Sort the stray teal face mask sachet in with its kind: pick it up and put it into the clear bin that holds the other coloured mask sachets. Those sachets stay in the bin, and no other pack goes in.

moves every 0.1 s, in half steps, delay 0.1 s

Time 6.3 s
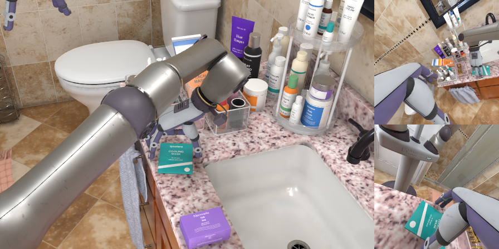C539 R493676442500600500400500503100t517493637i528610638m506610638r489531588 L421594456501600500428500431105t517512636i528385637m506384638r482384634

R498510499
R498510499
R500500500
hold
hold
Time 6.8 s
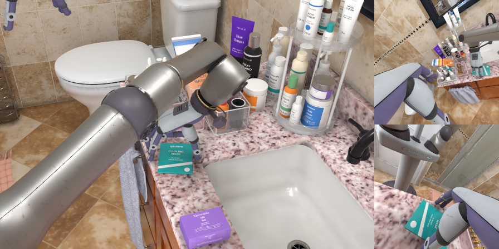C539 R493677442500600500400500503100t517493637i528610638m505610638r489531588 L421594456501600500428500431105t517512636i528385637m506384638r482384634

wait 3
Ri500501500m500499500
Rt500506500i500495500m500494500
Rt500511500i499489500m500489500
Rm500495500
R500502500t500503499i500498499m500495500
Rm500499500
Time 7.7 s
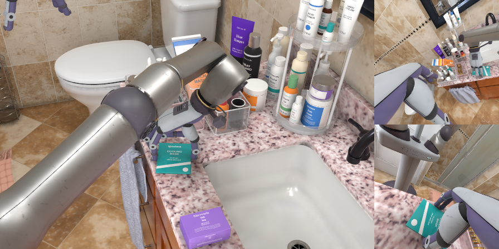C539 R493677442500600500400500502082t517503637i527600638m506603638r489531588 L421594456501600500428500431105t517512636i528385637m506384638r482384634

Rt500504500i501500500m500497500r500499499
Rt500510501i500495501m500494500r500498495
Rt500511501i500494501m500493500
Rt500506500i500496500r500499495
Rm500496500r500499495
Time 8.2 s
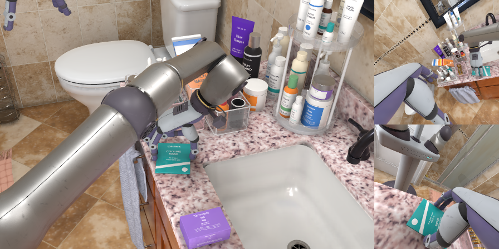C539 R493677442500600500400500502077t517506637i527600638m505600638r489529583 L421594456501600500428500431105t517512636i528385637m506384638r482384634

R500504500t500505500r500499495
Rt500504500m500497500r500499495
R499504497500492500500t500503500i500498500m500498500r500500496
R495504491500482500500t500502500i500499500r500500498
R491504487500470500500t500501500m500499500r500501501
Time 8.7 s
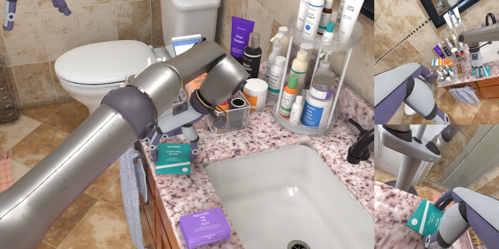C539 R492677441500600500400500498077t517506637i527599638m506599638r489528577 L421594456501600500428500431105t517512636i528385637m505384638r482384634

R488504483500460500500r500501504
R487504481500454500500t500501500i500500501r500501505
R486502478500450500500r500500505
R485502475498448499500t499501500m500501500r500500504
R484502477498446499500i500500499
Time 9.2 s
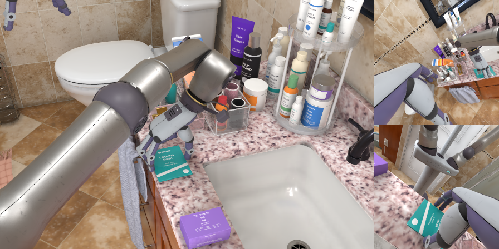C539 R489677436500600501409500459079t517504636i527600639m506599638r489529582 L421594456501600500428500431105t517512636i528385637m505384638r482384634

R486502478500450500500t499504500i500499499m500500501
R485502480500454500500t500505500m500497500r500500498
R486500483500458500500t500504501m500498500r500500497
R489500486498466499500t500503501
R495502491498480499500t499502501r500500499
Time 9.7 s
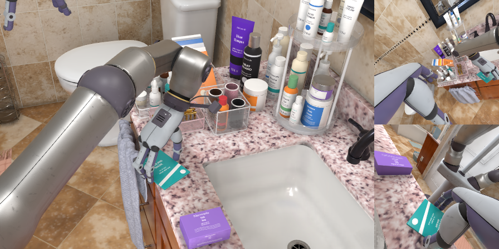C539 R486677430500600501435501424079t517504637i527600638m506599638r489529582 L421594456501600500428500431105t517512636i528385637m506384638r482384634

R497502497499492502500m500499500r500500501
R498502499499498502500t499502500r500500502
Rt499505500i500498501r500500501
Rt499506500m500498500r500500498
R500502500t500503500i500499500m500499500r500500499
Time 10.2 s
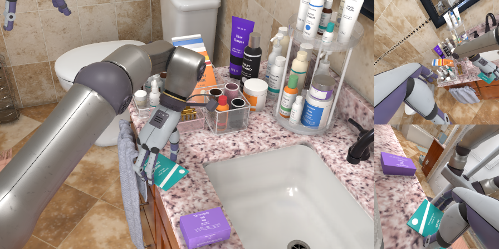C539 R485677430500600501440501420078t517505637i527600638m505599638r489529581 L421594456501600500428500431105t517512636i528385637m506384638r482384634

R500500500t500499500i500500499m500501500
R498496499503504497500t500498500i500501499r500500501
R496490498508506493500t500497500i500502500m500502500
R492478498516514485500t500497500i500504500m500503500r500500501
R484472497523524480500t500497500m500504500r500501503
R476472495527532475500i500502500r500501505
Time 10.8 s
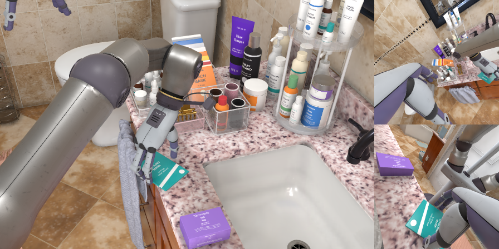C539 R484675430506600507436510424083t517502637i527602638m506601638r489529582 L421594456501600500428500431105t517512636i528385637m506384638r482384634

R469480497529538471500t500498500
R464490497526540468500r500501503
R461500498521540468500r500501502
R463512499519542467500
R467522500517542464500r500500501
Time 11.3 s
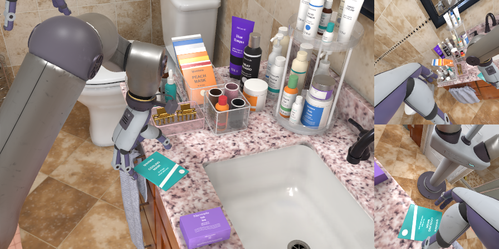C539 R476671429544587522422549460088t517499637i527604638m506604638r489531588 L421594456501600500427500431105t517512636i528385637m505384638r482384634

R472530503513538462500
R480538506513532462500
R487538505510524469500
R492532503505516478500
R498518504504508486500
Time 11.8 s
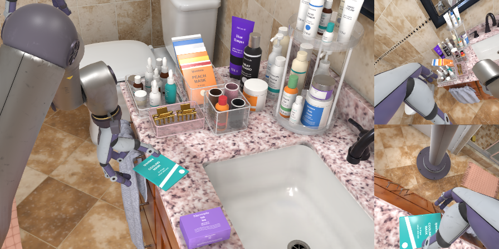C539 R472678429573567513434574488088t517499637i527604638m506604638r489531588 L421594456501600500428500431105t517512636i528385637m505384638r482384634

hold
R503502499
hold
R500500500i500498500m500499500
R502498501t500506500i499492500m500494500
